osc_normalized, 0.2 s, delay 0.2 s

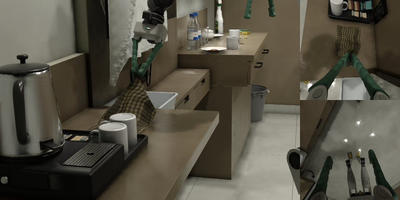R 512 23 1010, 0 0 -100, 0 -100 0, 124. L 194 778 896, -22 47 -86, 80 59 12, 2. Camera -1189 1466 1182, 86 -45 -24, -47 -88 -3

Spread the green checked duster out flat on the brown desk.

[0.000, 0.000, 0.000, 0.000, 0.000, 0.000, -1.00, -0.002, -0.048, -0.018, -0.025, 0.001, -0.022, 0.91]
